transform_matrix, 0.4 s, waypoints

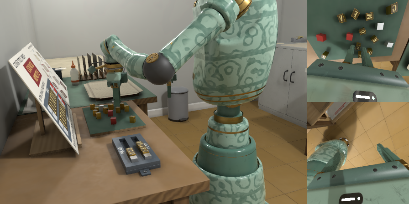R 250 -443 745, 0 1 -100, -1 -100 -1, 110. L 459 137 875, 0 0 -100, 4 -100 0, 23. Base. Camera 270 1151 1181, 5 -95 -29, -100 -3 -5
right matrix: 1.000 -0.006 -0.001 0.250 -0.006 -1.000 0.010 -0.443 -0.001 -0.010 -1.000 0.745; gripper: 0.110
left matrix: 0.999 0.038 0.003 0.459 0.038 -0.999 0.004 0.137 0.003 -0.003 -1.000 0.875; gripper: 0.023
base: 0.000 0.000 0.000

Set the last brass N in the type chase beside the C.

right matrix: 1.000 0.000 0.000 0.250 0.000 -1.000 0.000 -0.443 0.000 0.000 -1.000 0.745
left matrix: 0.999 0.039 0.002 0.460 0.039 -0.999 0.001 0.137 0.002 -0.001 -1.000 0.871
